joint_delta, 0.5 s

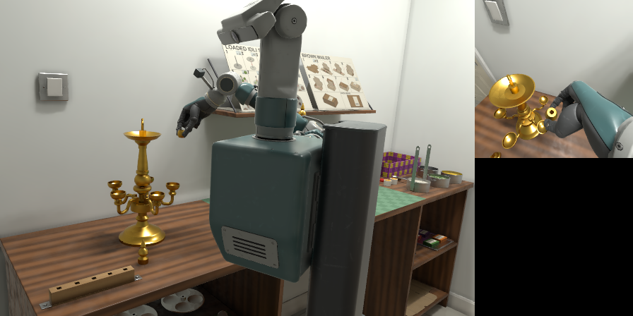R joints 80 80 -51 101 87 -75 54, 539 -355 350, 17 47 -87, 92 -38 -3, 15, tips 15 23 124, 16 61 126, 7 46 63, -10 43 56, -22 42 51. Torso joints 678. Base. Camera -235 632 534, 48 -85 -21, -86 -50 5

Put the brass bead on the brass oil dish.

R617288488291514404348485t501518495i503483493m500500500r500500500l500500500 T502 B500500500
